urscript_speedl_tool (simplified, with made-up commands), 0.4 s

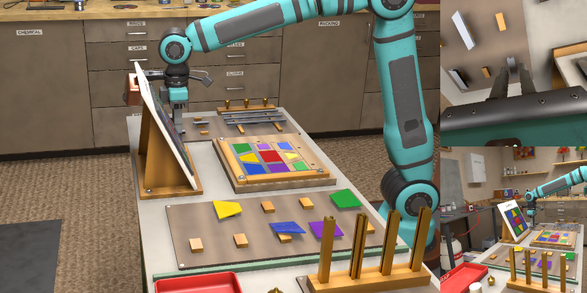R -109 555 1360, 0 100 0, 20 0 -98, 21. Camera 571, 1 41 91, 100 -1 0

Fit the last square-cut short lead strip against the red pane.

speedl(in_tool([0.000, 0.000, 0.001, 0.01, -0.01, 0.00]), a=5)
rq_move(207)
